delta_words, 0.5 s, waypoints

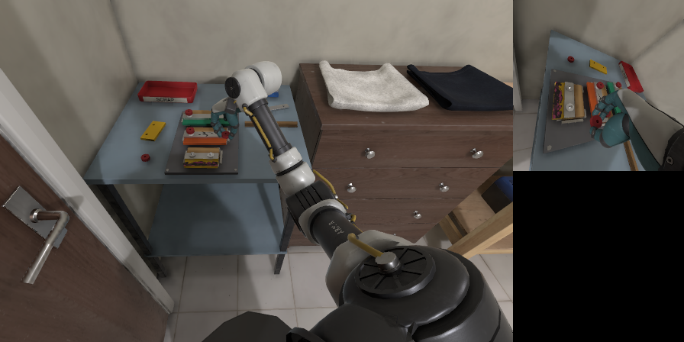R -73 464 578, 0 100 -1, -85 0 52, 18, tips 14 31 124, 24 64 125, 6 64 125, -10 42 56, -22 42 51. Base. Head -39 44. Camera 556, 3 73 68, 100 -4 0

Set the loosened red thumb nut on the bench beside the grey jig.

R right 62 down 11 away 56 cw 48 close 15t501517495i499492497m500493498r500500500l501499501 B500500500 E501500
